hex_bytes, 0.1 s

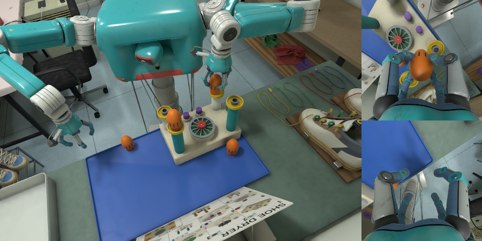R -439 667 447, 0 100 0, -55 1 84, 66, tips 0 -40 123, 40 0 123, 0 40 123, -39 0 123. L 74 563 594, -8 100 5, -43 -8 90, 41, tips 0 26 122, 28 0 122, 0 -29 122, -27 0 122. Base. Camera 1631, -7 80 60, 100 9 0

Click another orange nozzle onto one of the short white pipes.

80080080080080080078780080080080080080080080080080080080079287D87D80D7F8877CAC800800800800800800800800800800800800800800800
